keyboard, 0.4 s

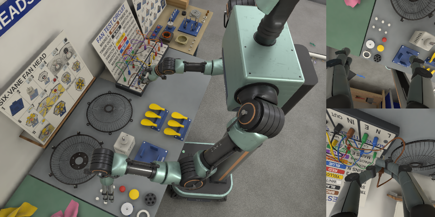R -71 1123 869, -62 75 22, -9 22 -97, 0, tips 0 -6 143, 12 -3 142, -12 14 147. L -160 990 248, 0 100 0, 5 0 100, 126, tips 0 75 145, 12 -74 147, -12 -74 147. Base. Camera 2070, 4 86 51, 100 -5 0

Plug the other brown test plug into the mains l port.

R> a17 f58 w6 i1 q1 j1 L> a1
